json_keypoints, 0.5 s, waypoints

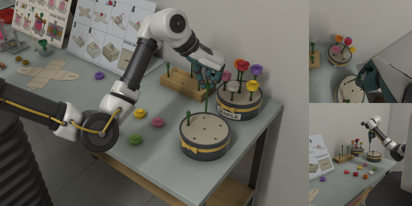R 523 -506 183, 0 0 -100, 64 -77 0, 1, tips 15 35 124, 16 58 126, 6 44 65, -10 42 58, -21 41 53. Base. Camera -171 -877 725, 61 50 -61, 60 -80 -5
{"arm": {"points": [523.3, -505.5, 302.5, 516.8, -497.9, 182.5, 530.1, -513.8, 182.6], "thumb": [15.0, 35.3, 124.4], "index": [15.8, 57.8, 125.6], "middle": [6.5, 44.1, 64.5], "ring": [-9.7, 41.6, 57.9], "little": [-21.5, 40.7, 52.6]}, "base": [0.0, 0.0, 0.000]}

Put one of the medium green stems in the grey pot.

{"arm": {"points": [521.8, -501.2, 290.1, 515.4, -493.9, 170.1, 528.2, -509.2, 170.2], "thumb": [15.8, 42.3, 122.1], "index": [16.7, 50.5, 123.2], "middle": [6.4, 44.1, 64.3], "ring": [-9.8, 41.4, 58.0], "little": [-20.7, 40.6, 53.2]}, "base": [-0.1, -0.1, 0.000]}
